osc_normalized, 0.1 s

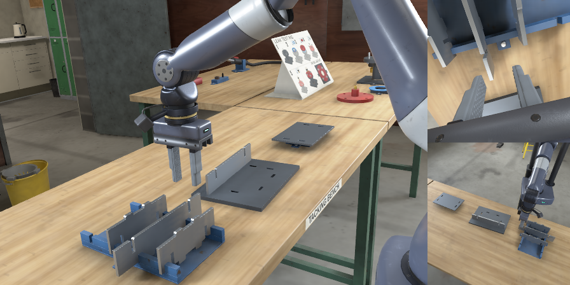R 541 -106 103, 0 -1 -100, 97 -24 0, 38. Base. Camera 224 605 440, 32 -89 -32, -95 -32 -6

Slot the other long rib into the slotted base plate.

[0.012, 0.143, -0.003, 0.010, 0.007, -0.019, 0.31, 0.000, 0.000, 0.000]
